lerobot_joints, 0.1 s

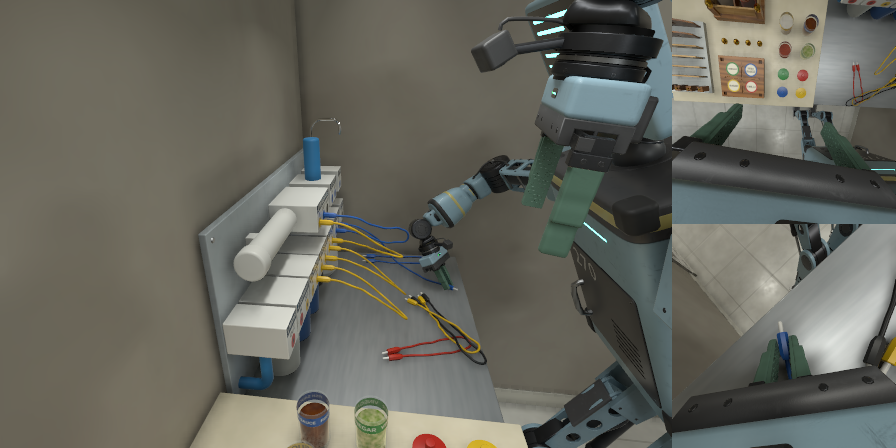R joints 85 74 -97 91 105 -79 -138, 310 -444 16, -47 27 -84, 52 86 -1, 15. L joints 19 128 44 104 -45 102 -151, 355 331 561, 13 -2 -99, -17 -99 0, 110. Torso joints 432. Base. Camera 496 688 693, 15 -91 -38, -99 -15 -3
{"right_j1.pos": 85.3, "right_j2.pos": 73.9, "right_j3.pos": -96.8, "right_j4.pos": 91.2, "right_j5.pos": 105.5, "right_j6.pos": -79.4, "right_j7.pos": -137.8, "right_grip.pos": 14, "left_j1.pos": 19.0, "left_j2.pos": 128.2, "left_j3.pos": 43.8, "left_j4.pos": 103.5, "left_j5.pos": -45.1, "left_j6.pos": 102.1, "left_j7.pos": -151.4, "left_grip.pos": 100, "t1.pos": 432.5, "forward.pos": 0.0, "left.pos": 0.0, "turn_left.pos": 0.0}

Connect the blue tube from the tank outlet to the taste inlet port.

{"right_j1.pos": 85.3, "right_j2.pos": 73.9, "right_j3.pos": -96.8, "right_j4.pos": 91.2, "right_j5.pos": 105.5, "right_j6.pos": -79.4, "right_j7.pos": -137.9, "right_grip.pos": 0, "left_j1.pos": 19.0, "left_j2.pos": 128.2, "left_j3.pos": 43.8, "left_j4.pos": 103.5, "left_j5.pos": -45.1, "left_j6.pos": 102.1, "left_j7.pos": -151.4, "left_grip.pos": 100, "t1.pos": 432.4, "forward.pos": 0.2, "left.pos": -0.1, "turn_left.pos": 0.0}
